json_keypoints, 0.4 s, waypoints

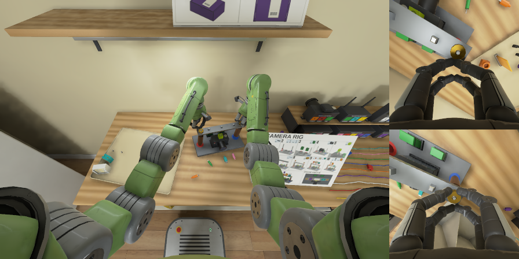R 620 -269 1018, 0 0 -100, 64 -76 0, 7, tips 20 -10 144, 18 12 145, -18 6 142, -18 -4 142. L 599 -14 1016, -1 -3 -100, -65 76 -2, 0, tips 18 5 142, 18 -5 145, -18 -5 143, -18 6 143. Base. Head 0 52. Camera 115 2 1611, 61 0 -79, 0 -100 0
{"right": {"points": [620.3, -268.7, 1138.1, 611.5, -259.2, 1018.0, 628.6, -279.4, 1018.1], "thumb": [19.6, -10.3, 144.2], "index": [18.4, 12.2, 144.6], "middle": [-18.4, 5.6, 142.1], "ring": [-18.4, -4.5, 142.0]}, "left": {"points": [600.2, -10.5, 1136.2, 592.6, -6.5, 1016.1, 605.6, -21.7, 1016.4], "thumb": [18.1, 4.7, 142.4], "index": [18.4, -5.4, 144.6], "middle": [-18.4, -5.2, 143.0], "ring": [-18.4, 6.4, 143.2]}, "base": [0.0, 0.0, 0.000], "head": [0.001, 0.909]}

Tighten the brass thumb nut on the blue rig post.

{"right": {"points": [617.3, -273.5, 1137.7, 610.1, -266.7, 1017.7, 622.9, -282.1, 1017.7], "thumb": [19.6, -8.4, 143.9], "index": [17.4, 6.1, 142.6], "middle": [-18.4, 3.0, 141.5], "ring": [-18.4, -1.9, 141.6]}, "left": {"points": [598.2, -12.2, 1137.2, 585.3, -1.7, 1016.9, 609.0, -29.5, 1017.5], "thumb": [18.8, 19.6, 146.6], "index": [18.4, -18.7, 146.1], "middle": [-18.4, -18.0, 146.0], "ring": [-18.4, 18.6, 146.2]}, "base": [-0.2, -0.2, -0.001]}
